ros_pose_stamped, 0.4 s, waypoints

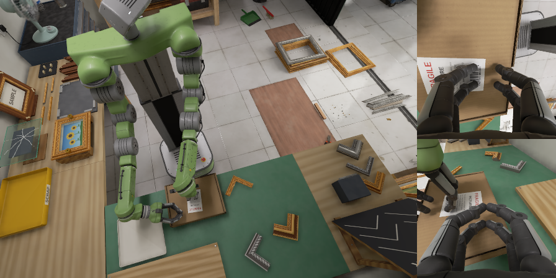R 640 -117 100, 31 79 -52, 93 -36 0, 0, tips 18 -6 146, 18 7 146, -18 5 146, -18 -8 146. L 542 -19 77, -16 2 -99, -97 19 16, 31, tips 18 23 147, 18 -24 147, -18 -24 147, -18 23 146. Base. Camera 835 55 1162, -44 10 -89, 36 93 -8
right_pose: {position: {x: 0.6395, y: -0.1168, z: 0.1003}, orientation: {x: -0.720, y: -0.494, z: -0.403, w: 0.274}}
right_gripper: {position: 0.0000}
right_thumb: {thumb_x: 0.0184, thumb_y: -0.0062, thumb_z: 0.1461}
right_index: {index_x: 0.0184, index_y: 0.0069, index_z: 0.1461}
right_middle: {middle_x: -0.0184, middle_y: 0.0047, middle_z: 0.1460}
right_ring: {ring_x: -0.0184, ring_y: -0.0080, ring_z: 0.1464}
left_pose: {position: {x: 0.5424, y: -0.0186, z: 0.0772}, orientation: {x: 0.634, y: -0.770, z: -0.059, w: 0.053}}
left_gripper: {position: 0.0309}
left_thumb: {thumb_x: 0.0181, thumb_y: 0.0227, thumb_z: 0.1469}
left_index: {index_x: 0.0184, index_y: -0.0242, index_z: 0.1471}
left_middle: {middle_x: -0.0184, middle_y: -0.0238, middle_z: 0.1469}
left_ring: {ring_x: -0.0184, ring_y: 0.0225, ring_z: 0.1464}
base: {forward: 0.0000, left: 0.0000, turn_left: 0.000}

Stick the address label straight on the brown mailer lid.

right_pose: {position: {x: 0.6383, y: -0.1416, z: 0.0830}, orientation: {x: -0.721, y: -0.495, z: -0.400, w: 0.274}}
right_thumb: {thumb_x: 0.0184, thumb_y: -0.0038, thumb_z: 0.1444}
right_index: {index_x: 0.0184, index_y: 0.0029, index_z: 0.1442}
right_middle: {middle_x: -0.0184, middle_y: 0.0017, middle_z: 0.1446}
right_ring: {ring_x: -0.0184, ring_y: -0.0040, ring_z: 0.1444}
left_pose: {position: {x: 0.5666, y: -0.0216, z: 0.0680}, orientation: {x: 0.636, y: -0.767, z: -0.065, w: 0.056}}
left_gripper: {position: 0.0361}
left_thumb: {thumb_x: 0.0181, thumb_y: 0.0224, thumb_z: 0.1462}
left_index: {index_x: 0.0184, index_y: -0.0297, index_z: 0.1486}
left_middle: {middle_x: -0.0184, middle_y: -0.0304, middle_z: 0.1491}
left_ring: {ring_x: -0.0184, ring_y: 0.0221, ring_z: 0.1464}
